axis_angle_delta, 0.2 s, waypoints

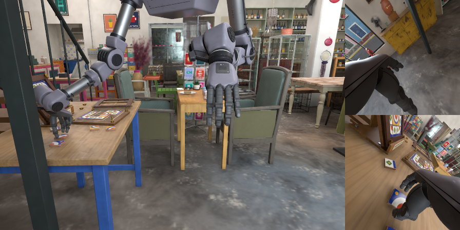R 354 -436 808, 0 0 -100, -79 -61 0, 57, tips 15 11 124, 24 83 126, 5 83 126, -11 40 66, -27 37 59. L 280 320 1005, 0 0 -100, -86 -50 0, 96, tips 15 12 123, 26 -105 124, 5 -106 125, -16 -106 122, -40 -102 103. Base. Camera 783 589 1162, -75 -61 -27, -63 78 -1

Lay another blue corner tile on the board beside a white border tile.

right position: -0.1 0.0 -0.8; gripper: 5.3; thumb: 0.0 0.3 0.0; index: 0.0 -0.3 0.0; middle: 0.0 -0.4 0.0; ring: 0.0 0.0 0.0; little: 0.0 0.0 0.0
left index: 0.0 0.0 0.0; middle: 0.0 0.0 0.0
base: 0.0 0.0 0.0
